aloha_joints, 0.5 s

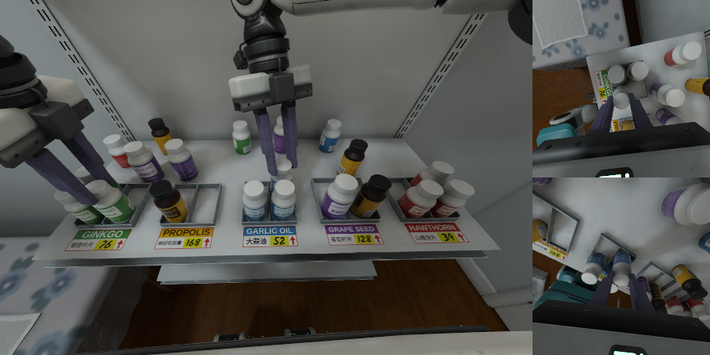R joints 122 6 -113 73 138 -101 34, 407 -52 99, -33 -15 -93, 40 -92 0, 35. L joints 127 60 -105 118 -70 103 -38, 366 292 99, 1 13 -99, 100 -9 0, 35. Torso joints 343. Base. Head -3 48. Camera 149 -4 350, 67 -4 -74, -6 -100 0
[2.224, 1.046, -1.824, 2.061, -1.215, 1.804, -0.671, 0.27, 2.124, 0.112, -1.979, 1.272, 2.401, -1.761, 0.600, 0.27, 0.343, 0.000, 0.000, 0.000, -0.056, 0.838]

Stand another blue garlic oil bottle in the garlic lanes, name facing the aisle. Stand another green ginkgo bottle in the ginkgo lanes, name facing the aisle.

[2.204, 1.066, -1.830, 2.086, -1.240, 1.777, -0.668, 0.39, 2.105, 0.116, -1.983, 1.288, 2.386, -1.739, 0.605, 0.39, 0.343, 0.000, 0.000, 0.000, -0.058, 0.837]
